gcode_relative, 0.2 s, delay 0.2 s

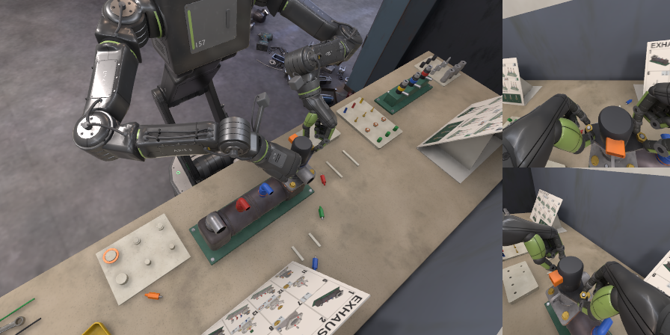R 523 -43 213, -23 38 -89, 86 51 0, 3, tips 15 34 124, 16 61 125, 6 44 73, -10 40 65, -21 39 59. L 519 58 213, 23 -38 -90, -86 -51 -1, 4, tips 15 -33 124, 15 -61 125, 7 -44 74, -10 -40 65, -22 -39 60. Base. Camera 769 -378 821, -40 35 -85, 58 81 6

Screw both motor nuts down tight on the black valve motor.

T1 G91 G1 X0.6 Y-0.3 Z-0.7 A-0.5 B0.0 C-1.4 S0.0
T1 M100 (middle) 0.0 0.1 -2.2
T1 M100 (ring) 0.0 0.2 -1.4
T1 M100 (little) 0.7 1.2 -1.6
T2 G91 G1 X0.0 Y0.0 Z0.0 A-0.1 B0.0 C-1.4 S0.0
T2 M100 (thumb) 1.1 -3.3 -0.9
T2 M100 (index) 1.2 2.8 -0.8
T2 M100 (middle) 0.0 0.1 -3.2
T2 M100 (ring) 0.0 0.0 -3.1
T2 M100 (little) 0.0 0.0 -1.8
